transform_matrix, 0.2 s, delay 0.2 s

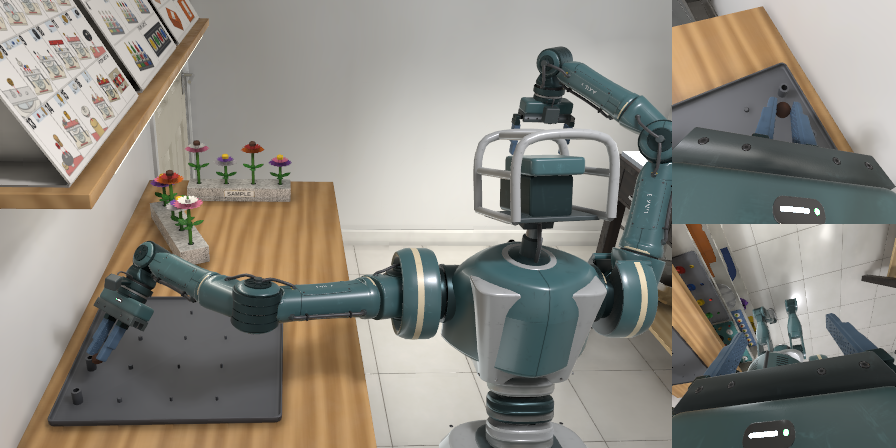R 395 -132 397, 0 0 -100, 0 -100 0, 110. L 30 833 92, -56 46 -69, 63 78 0, 21. Base. Camera -1011 464 899, 89 -8 -45, -7 -100 4
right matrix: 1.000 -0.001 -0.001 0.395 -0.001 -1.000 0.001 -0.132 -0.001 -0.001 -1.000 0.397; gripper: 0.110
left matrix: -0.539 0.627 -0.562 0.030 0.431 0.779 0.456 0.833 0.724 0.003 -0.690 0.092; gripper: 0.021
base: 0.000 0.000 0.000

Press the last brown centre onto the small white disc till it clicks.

left matrix: -0.391 0.825 -0.407 0.117 0.572 0.565 0.595 0.807 0.721 0.000 -0.693 0.117; gripper: 0.000
